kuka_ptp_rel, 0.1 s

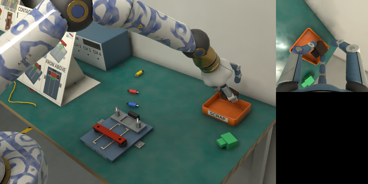R joints 18 58 -6 69 27 21 33, 747 -243 85, 56 -12 -82, 18 -95 27, 47, tips 0 -26 151, 31 18 147, -27 18 149. Torso joints 526. Base. Camera 8 -615 651, 57 60 -57, 67 -73 -11

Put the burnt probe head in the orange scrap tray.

PTP_REL {A1 0.13, A2 0.58, A3 0.04, A4 -0.69, A5 -0.03, A6 0.14, A7 0.02}
GRIP(32.2)
